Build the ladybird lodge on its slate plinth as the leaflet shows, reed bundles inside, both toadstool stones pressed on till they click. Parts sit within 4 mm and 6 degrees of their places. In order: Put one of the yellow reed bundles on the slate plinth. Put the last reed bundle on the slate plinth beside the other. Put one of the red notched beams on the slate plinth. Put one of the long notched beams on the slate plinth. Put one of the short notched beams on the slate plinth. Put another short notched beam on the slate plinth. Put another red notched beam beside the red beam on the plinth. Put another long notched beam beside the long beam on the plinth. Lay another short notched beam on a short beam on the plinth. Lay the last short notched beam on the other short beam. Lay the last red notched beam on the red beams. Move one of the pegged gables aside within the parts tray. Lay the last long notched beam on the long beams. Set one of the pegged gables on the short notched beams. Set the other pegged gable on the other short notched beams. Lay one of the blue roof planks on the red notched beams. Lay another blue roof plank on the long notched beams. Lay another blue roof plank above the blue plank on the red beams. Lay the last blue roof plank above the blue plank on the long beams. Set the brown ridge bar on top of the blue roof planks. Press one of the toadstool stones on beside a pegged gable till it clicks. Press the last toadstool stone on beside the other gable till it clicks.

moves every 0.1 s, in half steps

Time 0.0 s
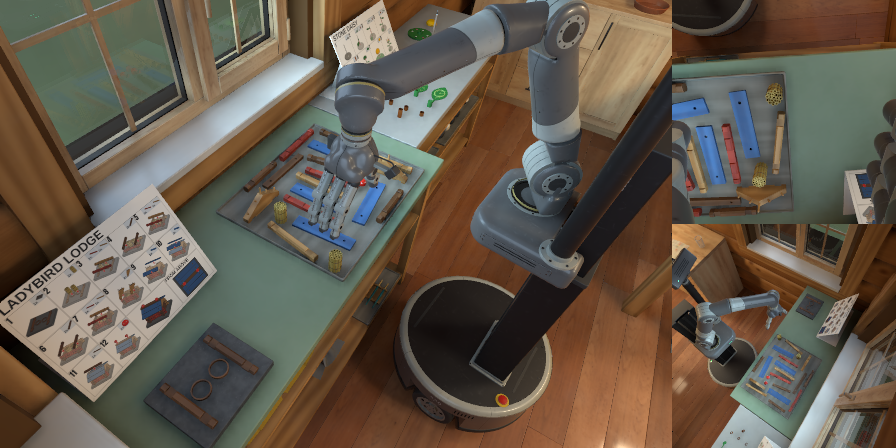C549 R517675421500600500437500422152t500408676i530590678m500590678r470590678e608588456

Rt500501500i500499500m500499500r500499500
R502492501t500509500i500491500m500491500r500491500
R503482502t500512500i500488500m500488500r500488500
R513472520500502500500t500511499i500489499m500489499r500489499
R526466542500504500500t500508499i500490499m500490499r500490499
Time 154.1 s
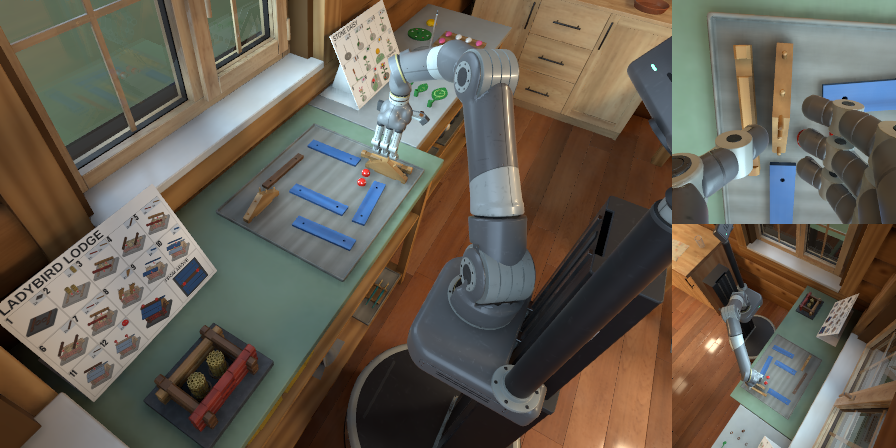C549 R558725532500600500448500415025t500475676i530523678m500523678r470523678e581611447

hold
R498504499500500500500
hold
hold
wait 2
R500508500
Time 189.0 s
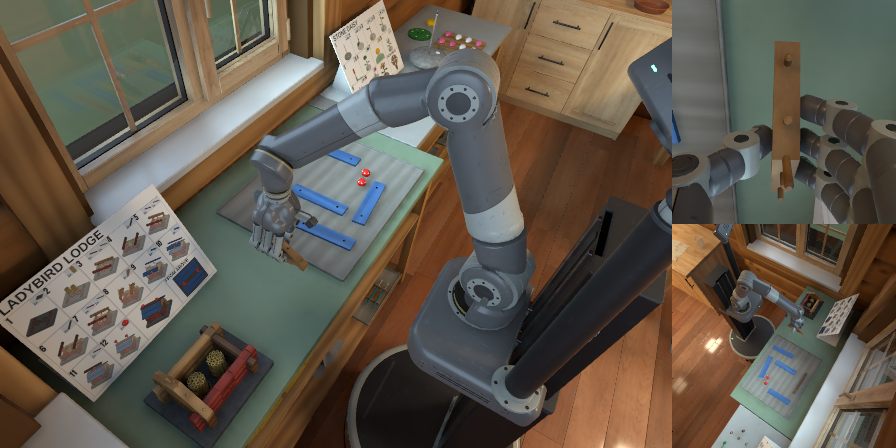C549 R475716418498600498446497416014t500481675i530518678m500518678r470518678e554590399

R441492373
R441494373
R441496373
R441500375
R445504381496498502500
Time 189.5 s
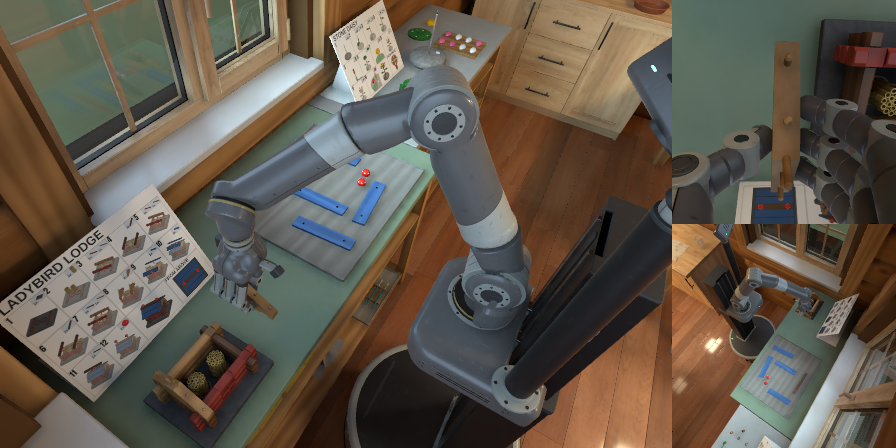C549 R458715383498600497446496416014t500481675i530518678m500518678r470518678e544594391

R454508395
R463512417499500502500
R475516446
R488518473
R496510492t500517493m500488495r500490497
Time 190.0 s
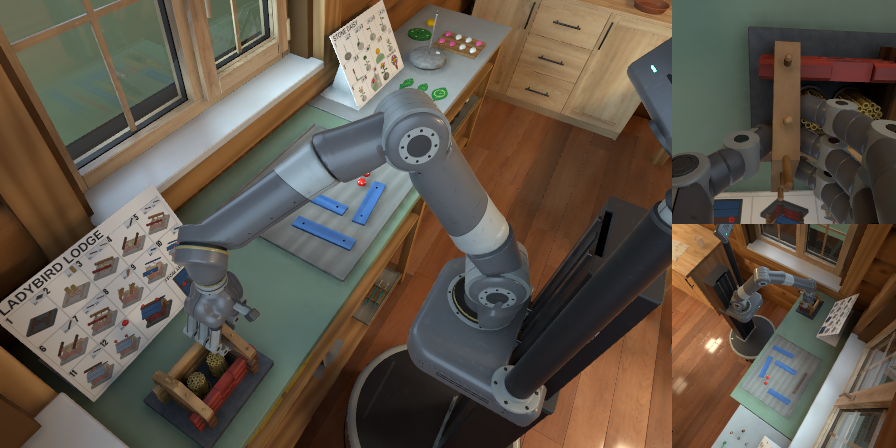C549 R450719363498600496447495416014t500481675i530518678m500518678r470518678e534599385

hold
hold
hold
R500508503499500502500
R500518503
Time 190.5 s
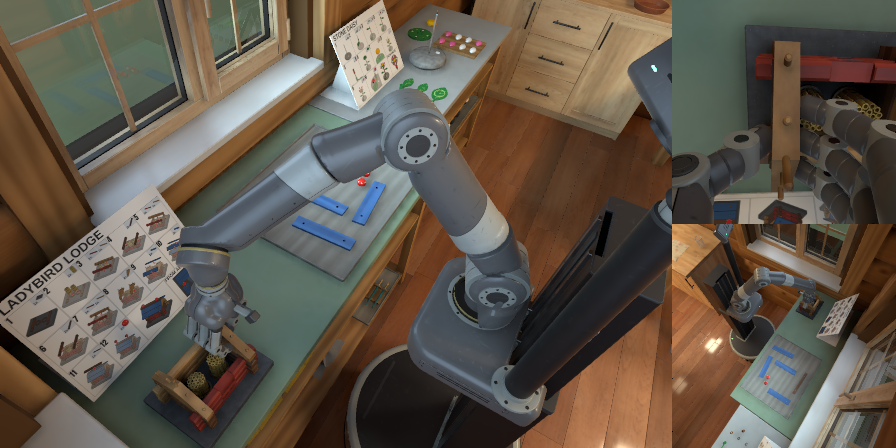C549 R450721363497600495447494416014t500481675i530518678m500518678r470518678e534599386

R500522503
R500520503
R502516501
R502510501
R500506500
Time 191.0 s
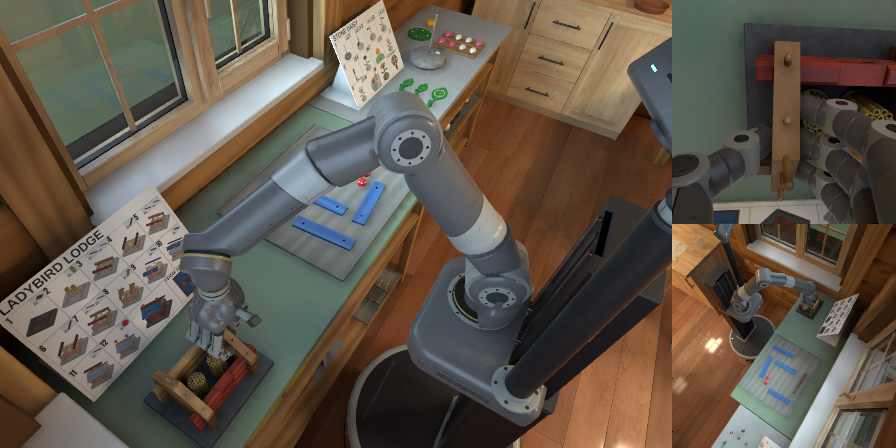C549 R450725363497600495447494416014t500481675i530518678m500518678r470518678e532601386

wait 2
Rt500509497i500495498m500494498r500495498
Rt500499500i500499500m500499500r500499500
Rt500498500i500501500m500501500r500502500
Rt500498500i500503500m500503500r500503500
Rt500497500i500504500m500504500r500504500
Rt500497500i500504500m500504500r500504500
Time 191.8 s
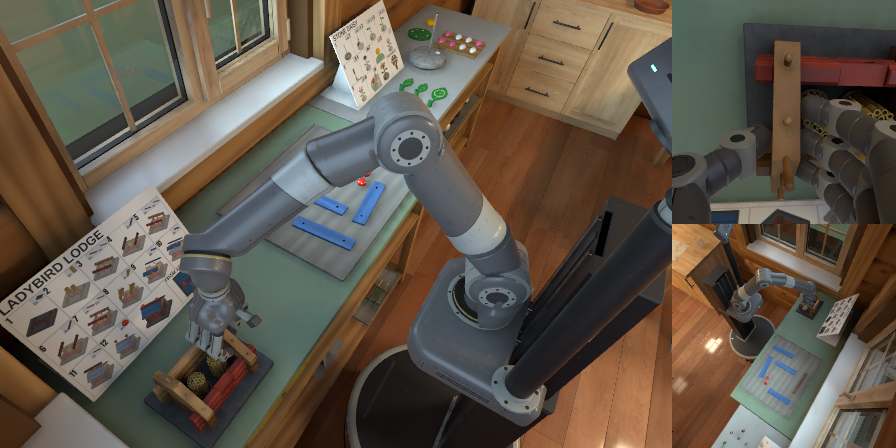C549 R450725363497600495447494416021t500477676i530522678m500522678r470522678e532601386

Ri500502500
Rt500498500i500501500m500502500
Ri500501500
Rt500499500
Rt500499500
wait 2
R500488500
R500476500
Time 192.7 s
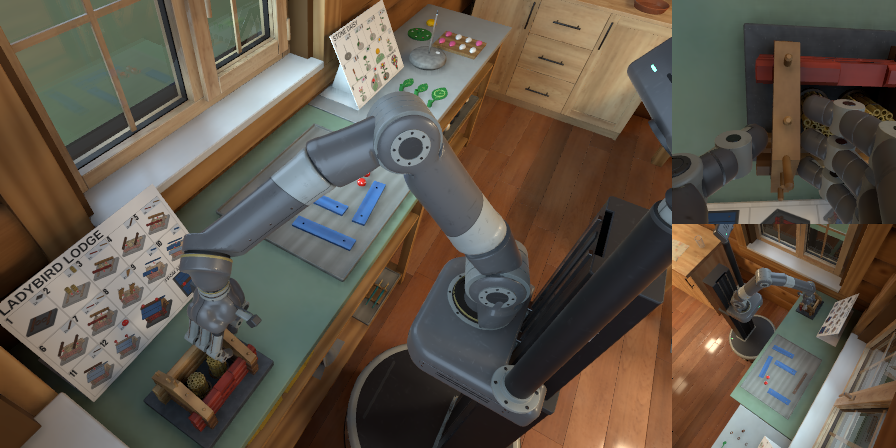C549 R449724363497600495447494416027t500474676i530524678m500524679r470524678e532601386

R500464500
R503458500
R500444500
R500436500
R500446500
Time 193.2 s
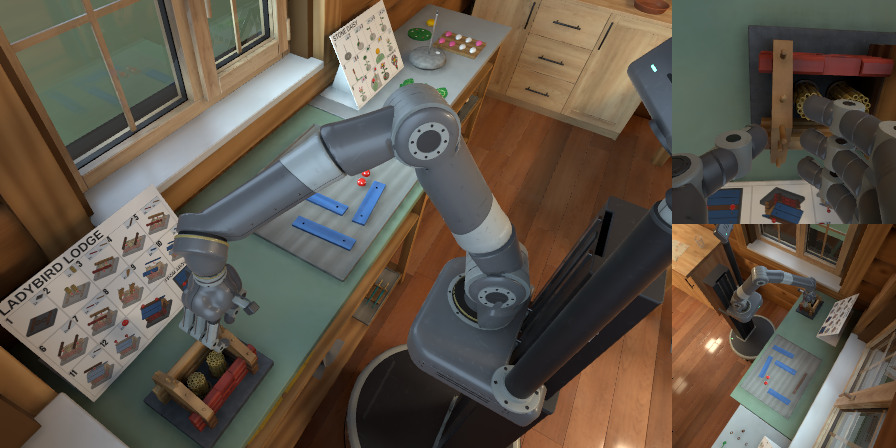C549 R450711363496600495447494416027t500474676i530524678m500524679r470524678e538596385

R500466500
R500486500
R500496500
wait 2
Rt500499500i500501500r500501500
Rt500490504i500514503m500510503r500514503
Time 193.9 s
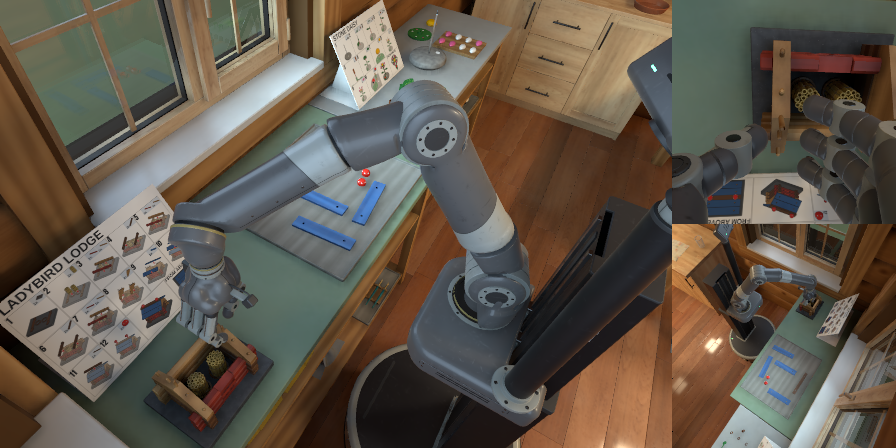C549 R450706363497600495447494416027t500474676i530524678m500524679r470524678e539595385

Rt500469507i500547505m500531505r500547504
Rt500448504i500576494m500550503r500576493
Rt500443497i500581478m500551498r500581478
Rt500460494i500557474m500539494r500557475
Rr500525485
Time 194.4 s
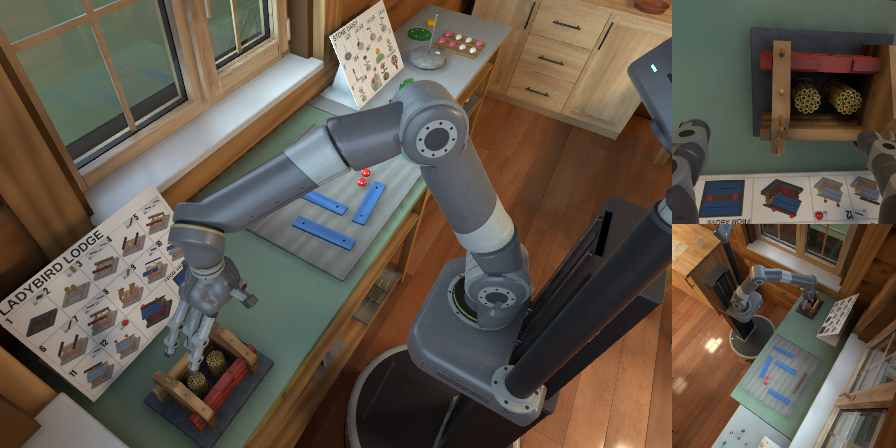C549 R450706363497600495447494416141t500417680i530613666m500582681r470613666e539595385

Rt500489496i500512491r500511492
Rr500505496
R502498501t500501499m500497500
R504490505t500512500m500488500
R508482513
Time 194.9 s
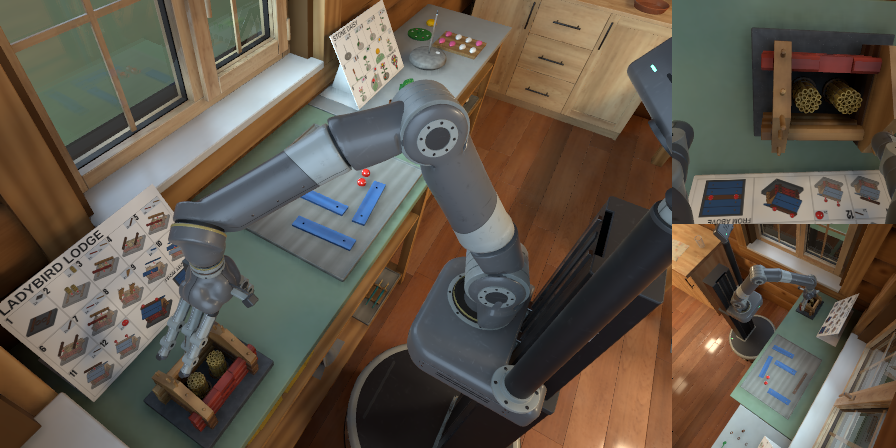C549 R450706363497600495447494416149t500412677i530625657m500585679r470623658e540595385

R524480535500504500500t500509499m500490499
R541484559500510500500t500507499m500490499
R557492581501516498500t500507499m500489500
R568500599501522498500t500506499m500488500
R572510607500528497500t500507499m500488500
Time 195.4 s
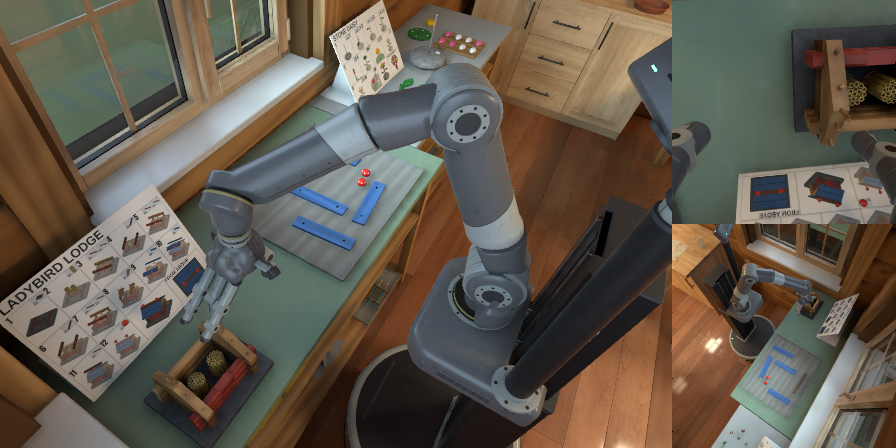C549 R462703381496600496437494422118t500425676i530625657m500567678r470623659e553589388

R575514609500532497500t500507500m500488500
R575520609501534496500t500508500m500488500
R577522608501536496500t500509500m500488500
R574524608501536496500t500509500m500488497
R574526608502538497500t500509500m500488491
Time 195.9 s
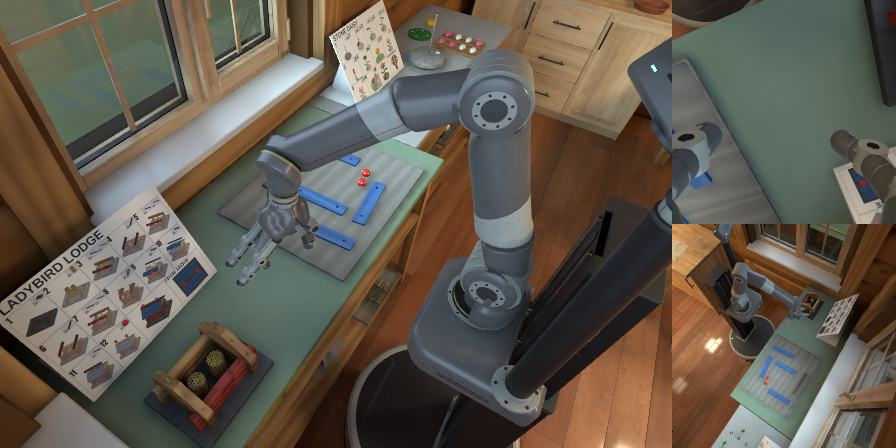C549 R482708411497600496415496447089t500436676i530625657m500549677r470623659e564585391

R574526608502540497500t500510500m500487485
R575528607501540498500t500510500
R575530607501540498500t500510500
R574532608502540497500t500510495m500498495
R574534608502538497500t500512490m500499497
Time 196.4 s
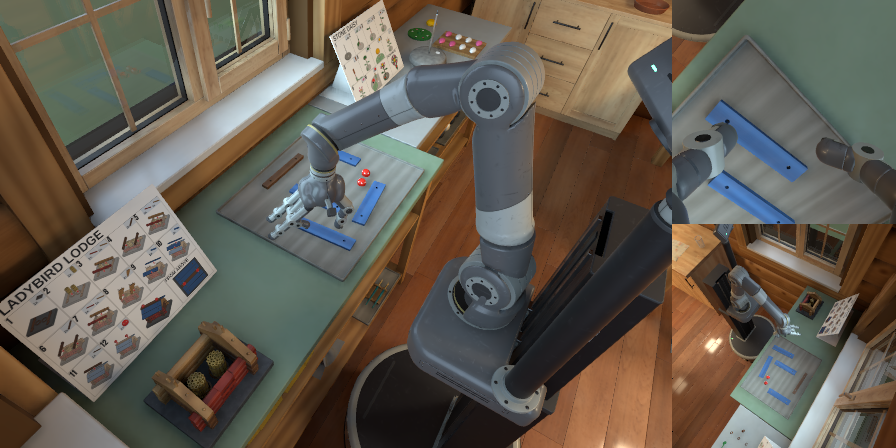C549 R503716441498600498402498483062t500450675i530625657m500535662r470623659e567586397

R573534605502538497500t500512485
R573536605502538497500t500511489m500498499
R573538605501536498500t500510498i500497502m500490496r500499501
R572538607503534500500t500499499i500499500m500501500r500502498
R572540604503534500500t500500497i500501499m500501501r500502498
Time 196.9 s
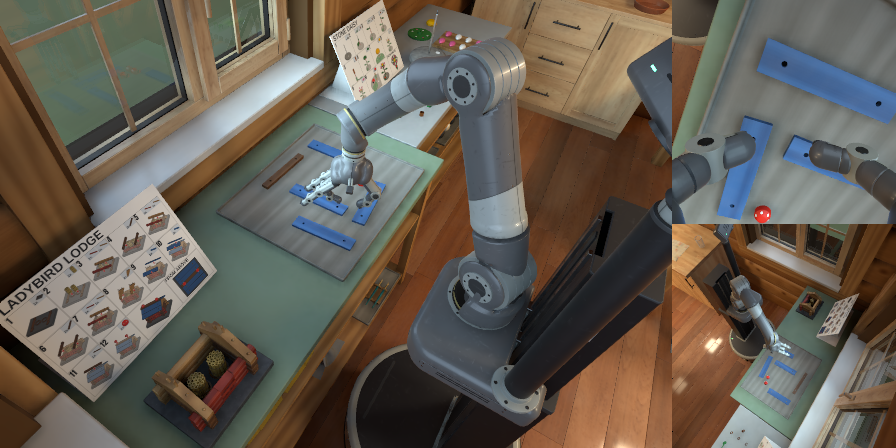C549 R523726471499600499402499518040t500465663i530622659m500529658r470622659e565591411

R569544602503530500500t500497498m500505502
R565546597503526500500t500499497r500503497
R554544581503520500500t500499498
R541540561503514500500m500501500
R524530538503508500500
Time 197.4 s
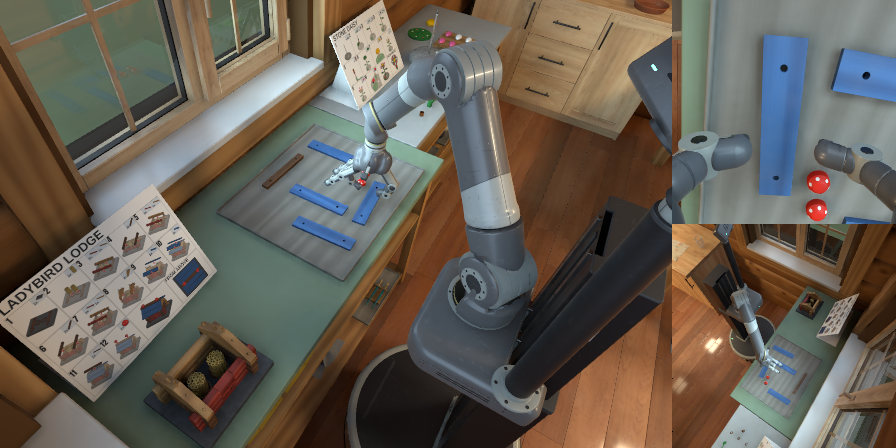C549 R539738494500600499408500540047t500463658i530625656m500534660r470622659e564600428

R511522518
R504512505
hold
hold
hold
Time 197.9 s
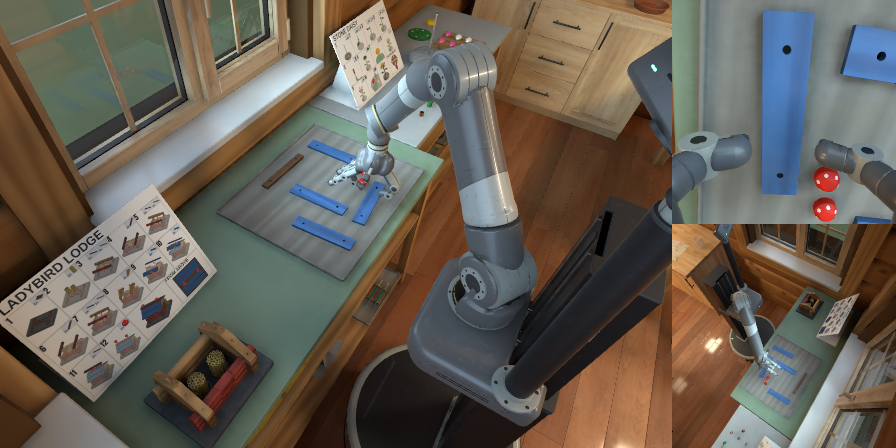C549 R541742497500600500409500541048t500463658i530625657m500534660r470622659e563602431

R500500500
hold
hold
R500510500
R500524500
R500540500
